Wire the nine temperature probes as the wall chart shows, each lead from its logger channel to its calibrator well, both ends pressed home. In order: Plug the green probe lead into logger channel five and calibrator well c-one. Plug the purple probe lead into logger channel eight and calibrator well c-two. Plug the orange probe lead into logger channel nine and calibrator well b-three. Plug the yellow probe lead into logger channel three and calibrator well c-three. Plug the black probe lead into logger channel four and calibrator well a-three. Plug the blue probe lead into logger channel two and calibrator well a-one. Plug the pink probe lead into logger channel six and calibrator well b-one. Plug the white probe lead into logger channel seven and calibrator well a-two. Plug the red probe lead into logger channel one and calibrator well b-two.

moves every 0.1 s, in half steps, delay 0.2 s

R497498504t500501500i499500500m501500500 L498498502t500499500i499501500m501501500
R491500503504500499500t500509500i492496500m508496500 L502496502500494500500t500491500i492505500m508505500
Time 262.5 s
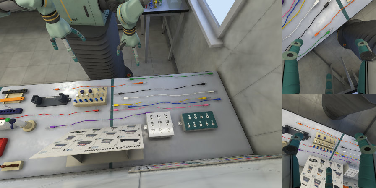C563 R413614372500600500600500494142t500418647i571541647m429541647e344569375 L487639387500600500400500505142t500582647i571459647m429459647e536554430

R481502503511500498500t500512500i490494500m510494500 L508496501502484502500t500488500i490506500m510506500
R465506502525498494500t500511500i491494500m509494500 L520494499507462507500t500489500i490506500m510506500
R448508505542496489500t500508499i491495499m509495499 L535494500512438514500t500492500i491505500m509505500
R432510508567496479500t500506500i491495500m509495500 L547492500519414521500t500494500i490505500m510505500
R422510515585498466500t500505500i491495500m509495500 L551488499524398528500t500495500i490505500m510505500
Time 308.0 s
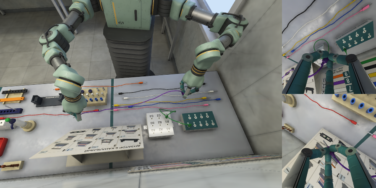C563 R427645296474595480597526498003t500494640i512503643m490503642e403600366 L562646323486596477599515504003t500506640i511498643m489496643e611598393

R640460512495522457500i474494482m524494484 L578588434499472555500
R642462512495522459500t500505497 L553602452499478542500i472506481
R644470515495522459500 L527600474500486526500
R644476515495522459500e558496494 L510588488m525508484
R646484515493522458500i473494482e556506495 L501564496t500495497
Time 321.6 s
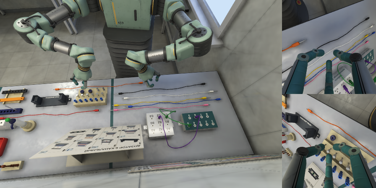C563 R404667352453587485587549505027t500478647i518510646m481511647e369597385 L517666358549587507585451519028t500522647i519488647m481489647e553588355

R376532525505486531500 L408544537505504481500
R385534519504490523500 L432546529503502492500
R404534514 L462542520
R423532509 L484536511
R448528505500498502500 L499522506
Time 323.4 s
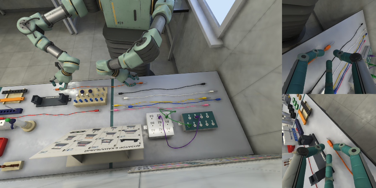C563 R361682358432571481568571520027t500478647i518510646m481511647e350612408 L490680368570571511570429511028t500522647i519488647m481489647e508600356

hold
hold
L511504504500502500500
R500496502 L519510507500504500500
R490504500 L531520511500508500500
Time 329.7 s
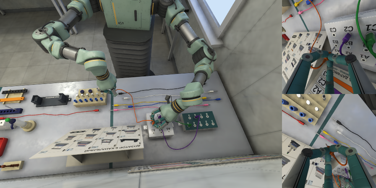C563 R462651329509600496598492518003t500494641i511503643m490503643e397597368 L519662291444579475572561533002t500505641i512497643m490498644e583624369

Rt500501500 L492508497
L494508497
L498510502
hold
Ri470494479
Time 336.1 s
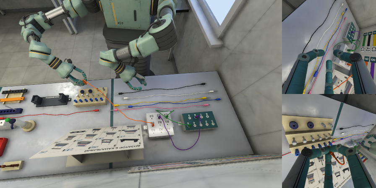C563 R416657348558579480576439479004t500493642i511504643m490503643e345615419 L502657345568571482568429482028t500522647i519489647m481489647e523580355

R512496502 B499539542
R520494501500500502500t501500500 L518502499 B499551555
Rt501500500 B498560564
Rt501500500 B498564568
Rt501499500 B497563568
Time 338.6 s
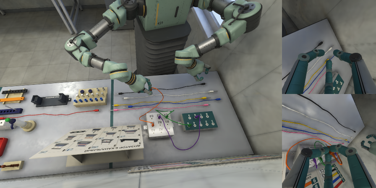C563 R513656335561579503579439509004t500492642i511504643m490503643e420615374 L594656364570571509570429509028t500522647i519489647m481489647e610580381

R551452476t501500500
R577452465t501500500
R595456454t501500500 L504498503
R613462446t501500500
R622466440t501500500
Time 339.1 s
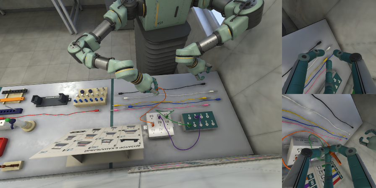C563 R520648331561579503579439509004t500492642i511504643m490503643e427613367 L594653363570571509570429509028t500522647i519489647m481489647e609577382

R626472439498500500500t501500500
R629480437t501500500 L503498496
R627496437498500500500t501500500 L507500473
R624516438t501500500 L514508444
R611550444498500500500t501500500 L518536422500498500500
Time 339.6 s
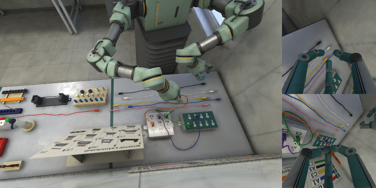C563 R550642315561579504579439509004t500492642i511504643m490503643e454610352 L594653362570571509570429509028t500522647i519489647m481489647e609577382

R593580455t501500500 L521566416e493606481
R564602468498500500500t501500500 L521590426
R540604481t501500500 L522596441
R520596491t501500500 L521588461
R508580499t501500500 L518574477498500502500
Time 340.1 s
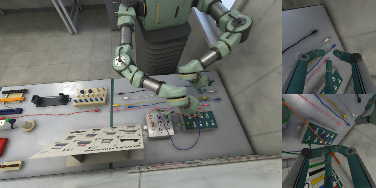C563 R571656304561579505579439510004t500492642i511504643m490503643e481616348 L598665345570571510570429509028t500522647i519489647m481489647e608592379

R504558503t501500500 L516556491
R500540502t501500500 L513538496
R500520502t501500500 L508518501
Rt501500500 L504506503
Rt501500500
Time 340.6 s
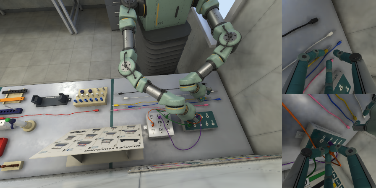C563 R573672303561579504579439510004t500492642i511504643m490503643e486625350 L602680341570571510570430510028t500522647i519489647m481489647e608609379

Rt501500500
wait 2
Rt501500501
Rt501500501
R499494504t501500500
Rt501500500
Rt501500500
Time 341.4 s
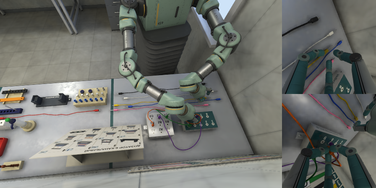C563 R573673303561579504579439510004t500492643i511504643m490504643e486626350 L602680341570571510570430510028t500522647i519489647m481489647e608610379

Rt501500500
Rt501500500
Rt501500500m527497482
R496500501t501500500
R490504500t501500500
R488508500t501500500m528497482
R491508503t501500500i470495479
R497508504t501500500
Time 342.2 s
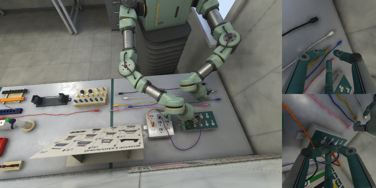C563 R572673303561579504579439510004t500492642i511504643m490503643e486626350 L602680341570571510570430510028t500522647i519489647m481489647e608610379

R499508504t501500500m527497482
R502510502t501500500
R502510502t501500500
R502508502t501500500
Rt501500500i471496479
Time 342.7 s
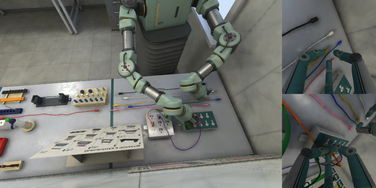C563 R571675303561579504578439510004t500492642i511504643m490503643e485628351 L602680341570571510570430510028t500522647i519489647m481489647e608610379

Rt501500501i471495480m527497483
Rt501500501
Rt501500500
Rt501500500
R499506504t501500500
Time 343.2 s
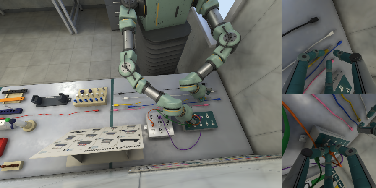C563 R572676302561579504578439510005t500492643i511504643m489504643e486628351 L602680341570571510570430510028t500522647i519489647m481489647e608610379

R499510504t501500500
R499514504t501500500
R499518504t501500500
R497514504t501500500
R497514504t501500500
R500508502t501500500
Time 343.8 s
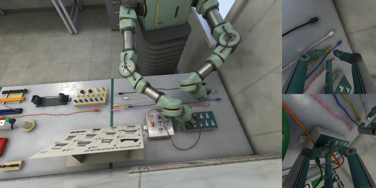C563 R572677302562579504578438510005t500492643i511505643m489504643e486629351 L602680341570571510570430510028t500522647i519489647m481489647e608610379

R502500502t501500500i472493481m526495484
R501498504i486496493m512496494
R501498504i499500500m500500501
Rt500498500i501501500m499501500
Rt500497500i502502500m498502500
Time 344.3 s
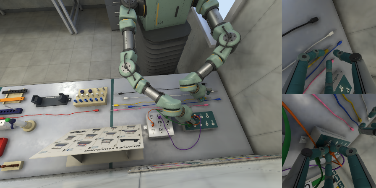C563 R572677302561579504578439510005t500492643i511505643m489504643e486629351 L602680341570571510570430510028t500522647i519489647m481489647e608610379

Rt500496500i502502499m498502499
Ri501502500m498502500
hold
Rm500501500
R499488504502500500500m501500500
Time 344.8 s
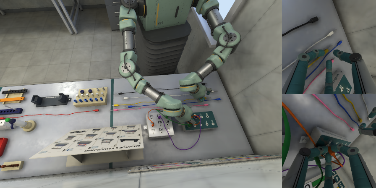C563 R572678302561579504579439510012t500488643i515507643m487506643e486629351 L602680341570571510570430510028t500522647i519489647m481489647e608610379

R497476504504500501500t500494503i504503503m496504503
R495466503506500501500t500497504i500501503m499502503
R495464503e503476494
R495474503t500502501i497499500m502499501e503480494
R497484504t500503500i495498500m504498500
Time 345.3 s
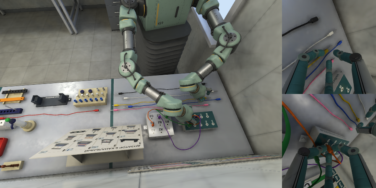C563 R571675303561579505579439509019t500484645i517509646m484509645e486627351 L602680341570571510570430510028t500522647i519489647m481489647e608610379

Rt500501500i498499500m502499500
Rt500506497i492495496m507496496
Rt500503500i497498500m503498500
Rt500504501i497498501m503498501
hold
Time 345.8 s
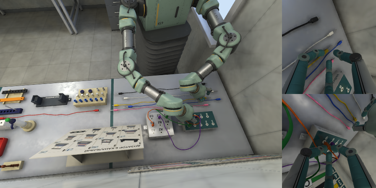C563 R571672303561579506579439508013t500486646i513508647m487508646e485625350 L602680341570571510570430510028t500522647i519489647m481489647e608610379

Rt500504501i497498501m503498501
Rt500505500i495497500m504498500
Rt500505500i495497500m505497500
R499504504t500507497i491495495m509495495
R495512503t500508496i490494494m510494494
